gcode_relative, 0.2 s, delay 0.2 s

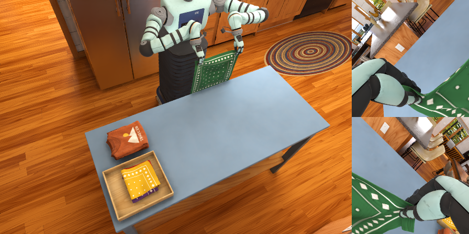R 467 -132 1129, 4 0 -100, 100 -9 4, 0, tips 13 37 105, 17 45 106, 4 39 105. L 470 134 1118, 3 0 -100, -100 -6 -3, 0, tips 11 -32 106, 17 -44 106, 3 -40 105. Base. Camera 1359 -732 2098, -50 26 -82, 42 91 3

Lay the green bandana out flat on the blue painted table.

T1 G91 G1 X12.8 Y0.6 Z-10.7 A-0.2 B-0.3 C0.5 S0.0
T2 G91 G1 X10.2 Y2.2 Z-10.9 A0.2 B-0.6 C0.4 S0.4
